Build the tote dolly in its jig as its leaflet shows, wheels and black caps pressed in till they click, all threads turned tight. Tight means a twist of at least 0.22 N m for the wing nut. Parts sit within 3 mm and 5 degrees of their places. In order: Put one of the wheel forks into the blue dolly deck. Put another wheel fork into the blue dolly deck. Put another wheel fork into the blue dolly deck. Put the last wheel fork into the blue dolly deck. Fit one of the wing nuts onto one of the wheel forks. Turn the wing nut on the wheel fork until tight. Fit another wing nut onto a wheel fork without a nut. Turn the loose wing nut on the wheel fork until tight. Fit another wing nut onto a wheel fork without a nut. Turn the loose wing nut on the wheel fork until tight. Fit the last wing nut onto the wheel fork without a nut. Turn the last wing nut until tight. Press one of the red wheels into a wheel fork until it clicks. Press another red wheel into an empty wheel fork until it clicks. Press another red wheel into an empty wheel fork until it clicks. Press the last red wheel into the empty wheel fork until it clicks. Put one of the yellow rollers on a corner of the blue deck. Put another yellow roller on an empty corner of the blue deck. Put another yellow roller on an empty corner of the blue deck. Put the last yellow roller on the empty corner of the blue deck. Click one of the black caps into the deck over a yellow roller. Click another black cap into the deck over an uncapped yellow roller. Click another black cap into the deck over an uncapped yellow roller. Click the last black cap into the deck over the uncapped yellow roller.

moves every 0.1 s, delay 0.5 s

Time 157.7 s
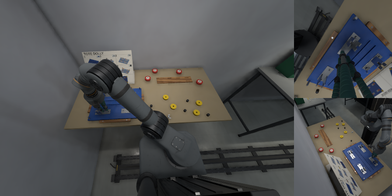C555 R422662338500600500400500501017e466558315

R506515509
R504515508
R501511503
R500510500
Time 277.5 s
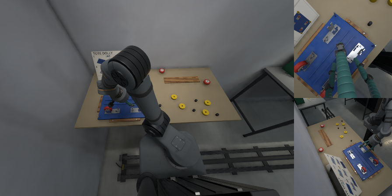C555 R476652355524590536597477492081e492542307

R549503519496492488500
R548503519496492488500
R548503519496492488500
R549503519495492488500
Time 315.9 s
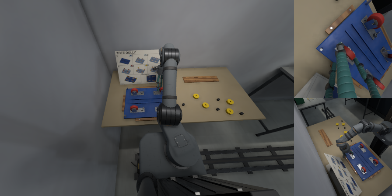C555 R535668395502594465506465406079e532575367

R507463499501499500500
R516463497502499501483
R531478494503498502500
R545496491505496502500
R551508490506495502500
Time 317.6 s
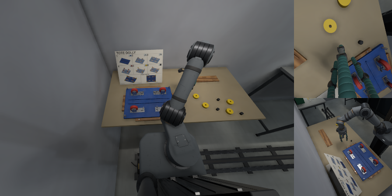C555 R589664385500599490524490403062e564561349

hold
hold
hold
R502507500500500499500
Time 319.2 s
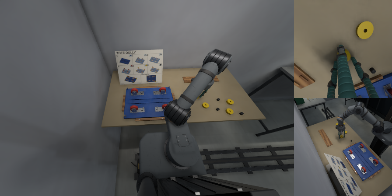C555 R612678381500600500531500405062e580568348

hold
hold
hold
hold
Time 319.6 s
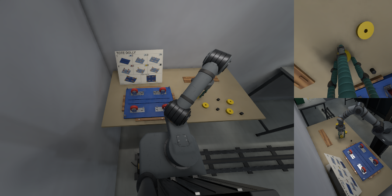C555 R612678381501600500531499405059e580568348

R500500500500500501495
hold
hold
hold
hold
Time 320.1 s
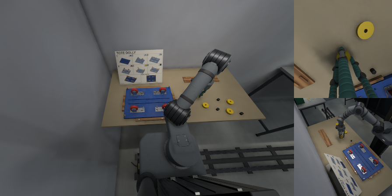C555 R612678381501600500531499405047e580568348

hold
R500486500
R500472500
R496460500
R491454500500500500500
R479457502
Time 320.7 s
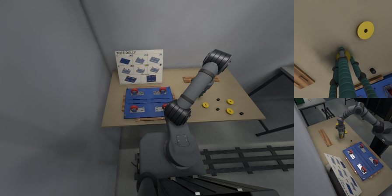C555 R612678381500600500531500405046e580568348

R467464503
R457476504
R451486505
R448495505
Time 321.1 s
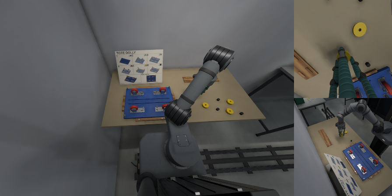C555 R610662381501600501531500405046e575559343

R448499505
R448500505
R448500505
R448500505
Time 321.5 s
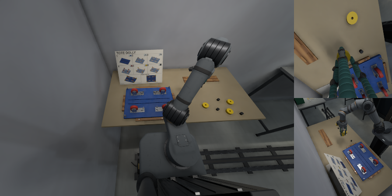C555 R590650383501600500531500405046e561552340

R448500505500500500500
R448500505
R448500505
R448501505
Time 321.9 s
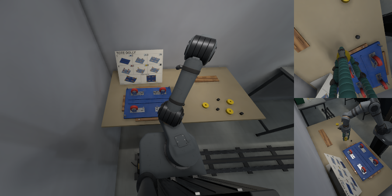C555 R570650385501600500531500405046e547549339

R448501505
R448500505
R448500505
R449500505
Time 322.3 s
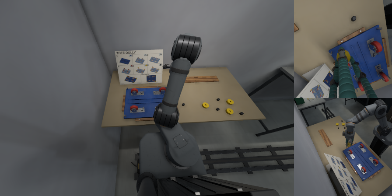C555 R548651387501600500531500405046e534548338

R448500505
R448500506e471508501
R448501505
R449501505
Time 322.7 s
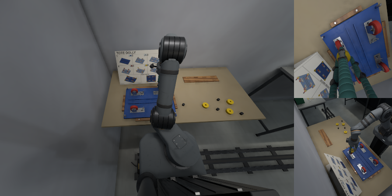C555 R525651389501600500531500405046e521549338

R449500506
R449501506
R448503505
R449508505
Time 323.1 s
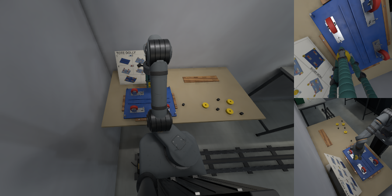C555 R499651392501600499531499405046e509553339

R453513504
R464518504
R477520503
R490513502
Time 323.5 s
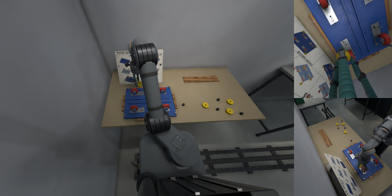C555 R479652394501600499531499405046e497558342

R498504501
hold
R500500500
R498501501
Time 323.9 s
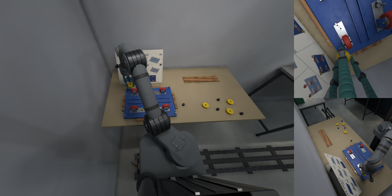C555 R463659395501600499531499405046e487567345

R491503503
R484504506501500500500
R484505506
R489506505
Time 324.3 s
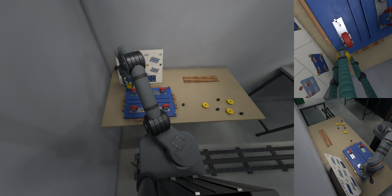C555 R462660395500600500531500405046e487567346

R495507503
R498509501
R499510500
R500510500
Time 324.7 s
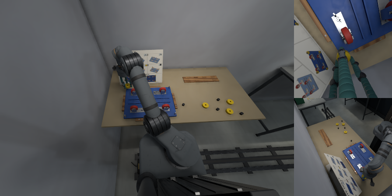C555 R457662397501600500531500405046e484572347

R501510500
R501510500
R500512500
R499513500
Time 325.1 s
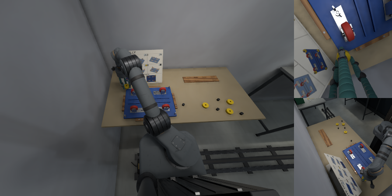C555 R455665398500600500531500405046e483574348

R499511500
R500507500
R500504500
hold
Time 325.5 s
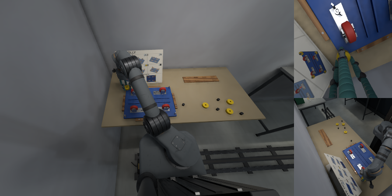C555 R456670398500600500531500405046e482576349

hold
R500501500500500500510
hold
hold
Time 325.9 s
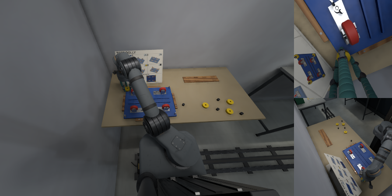C555 R456674398500600501531501405046e482578350

hold
hold
hold
hold
hold
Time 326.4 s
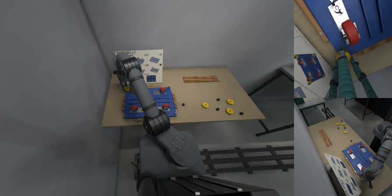C555 R456674398500600500531500405054e482578350

R500485500
R500470500
R502457500
R507452498
R521457493499501500500
R535467487499502500505
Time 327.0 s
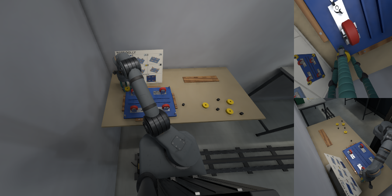C555 R456673397500600500531500405057e482576349

R546479484499503499500
R550489481499503499500
R552496481499503499500
R552499481499504500500
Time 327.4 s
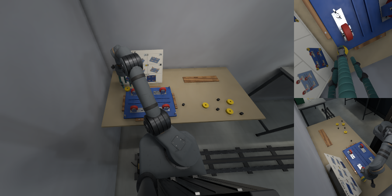C555 R459653396500600501530501405057e487566345

R553500481499504499500e523485482
R553500480499503499500
R551500480499503499500
R552501481499504499500
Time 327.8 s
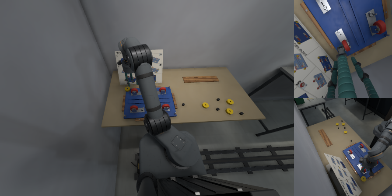C555 R480647389500600501526501404062e499553336

R553501481498503499500
R552500481498503499500
R551500481499503499500
R551500481499503500500
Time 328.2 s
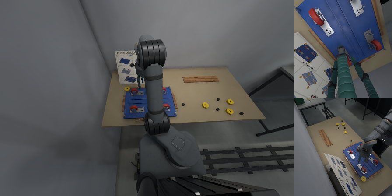C555 R500646382499600501522501402062e510546328

R551500481499504500500
R552500482499504499500
R551501482499503499500
R551503481499503499500
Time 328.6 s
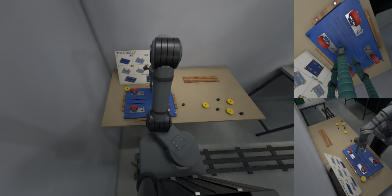C555 R523646374500600500517500401062e519542322

R549511482499503499500
R546520483499503500500
R539531486500503500500
R531538489500502499500
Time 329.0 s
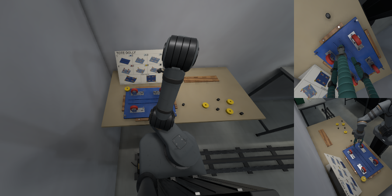C555 R548647365499600500511500401062e529541319

R521537492500501499500
R512531496
R505517498
R501505499
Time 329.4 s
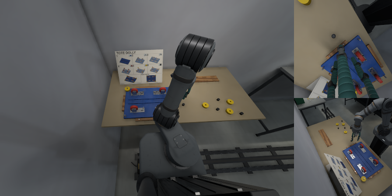C555 R566653358499600500507500400062e542542323

hold
hold
B500499500
B499492500
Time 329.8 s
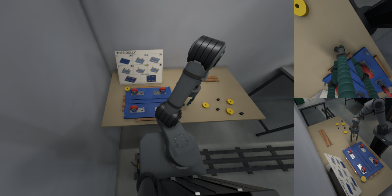C555 R574668355499600499506499400062e551547329

B499479500
B500465500
B500453499
R502501501 B499445499
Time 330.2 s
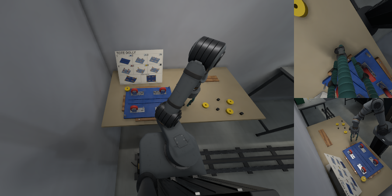C555 R575668355500600500506500400062e551547329

B499441500
B500441500
B499446499
B499454499
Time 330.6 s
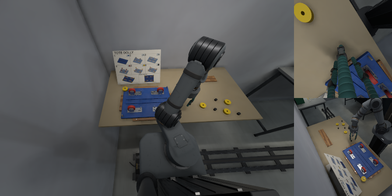C555 R575668355500600500506500400062e551547329

B500466500
B500479500
hold
hold
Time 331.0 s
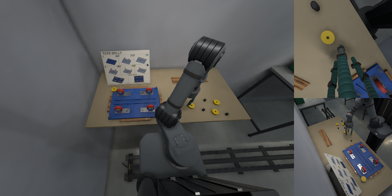C555 R574668355500600500506500400062e554547329

hold
hold
hold
hold
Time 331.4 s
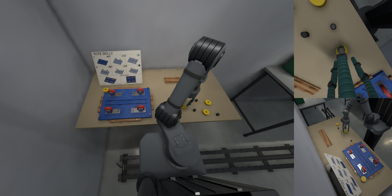C555 R574668355500600500506500400062e551547329

hold
R504510499
R507519498
R506519499
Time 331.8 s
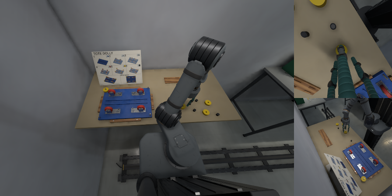C555 R575668355500600500506500400062e551547329

R502514500
R500510500
R499508500
R500505500
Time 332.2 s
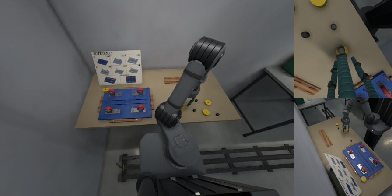C555 R576671355500600500506500400062e555549332

R500502500
hold
R500500500500500500481
hold
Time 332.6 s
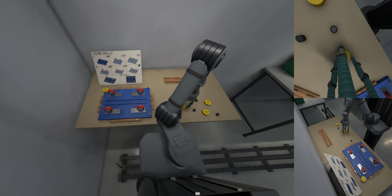C555 R577678355500600500506500400062e557552334

hold
hold
hold
hold
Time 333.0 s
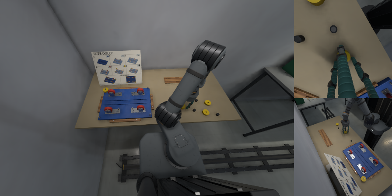C555 R577678355500600500506500400062e558552335

hold
hold
R500487500
R499472500
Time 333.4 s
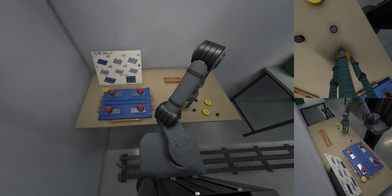C555 R577678355500600500506500400046e558552335

R496460499
R491455498
R480457496500499500500
R468464494
R458475492499498500500
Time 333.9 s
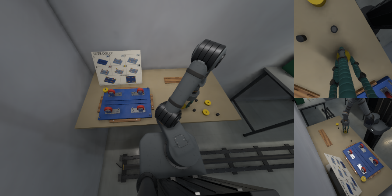C555 R576672354500600500506500400046e554549331

R451486491
R448495490499498501500
R448499490499497501500
R449500490500497501500
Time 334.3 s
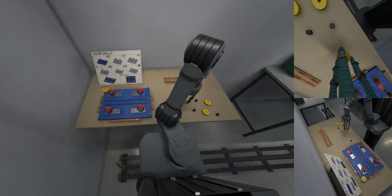C555 R568654353501600501507501400046e540541319

R449500490500497501500e471500482
R448500490e471501483
R448500490500498500500e475501483
R449499491500497500500
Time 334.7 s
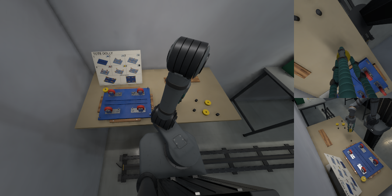C555 R543650348501600500511500401046e525538309

R449499491500497501500
R449500491500497501500
R449501491
R448500491500498501500
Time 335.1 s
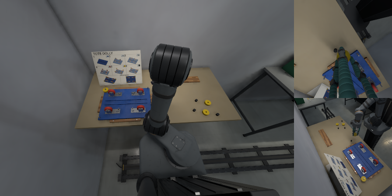C555 R524650345501600500514500401046e513538301

R448500491500497501500
R448500490500497501500
R449500490500498502500
R449500491500498502500
